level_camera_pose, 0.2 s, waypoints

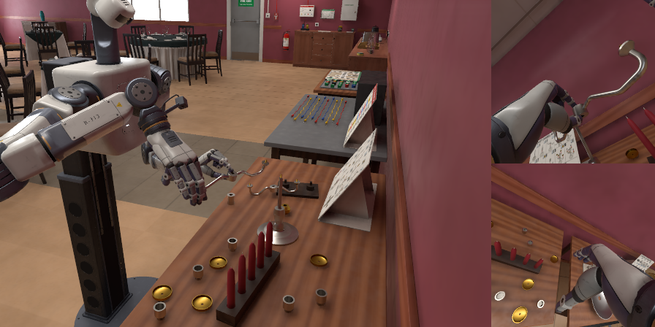R -136 395 757, 0 100 0, 78 0 -62, 96, tips 15 -12 123, 21 106 124, 4 106 125, -13 107 122, -28 104 102. L -48 518 1108, 87 33 -37, -30 94 14, 7, tips 16 -31 125, 17 -61 125, 7 -45 63, -10 -43 56, -22 -42 51. Base. Camera 769, 1 40 92, 100 -2 0
R466599439500600500578500438096t500500500i500500500m500500500r500500500l500500500 L488629527587533463470594514007t500500500i500500500m500500500r500500500l500500500 B500500500

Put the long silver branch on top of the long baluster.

L481627519587528460475596512000t504470488i504528488
